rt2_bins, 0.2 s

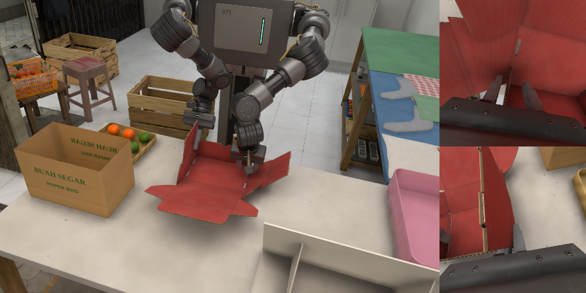R 480 -89 836, 65 -2 -76, -4 -100 0, 5. L 512 112 811, -41 2 -91, -5 -100 0, 44. Base. Camera 1446 167 1533, -81 -14 -57, -21 98 6

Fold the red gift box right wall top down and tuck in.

0 128 128 128 128 128 128 255 140 131 150 127 105 127 124 128 128 128
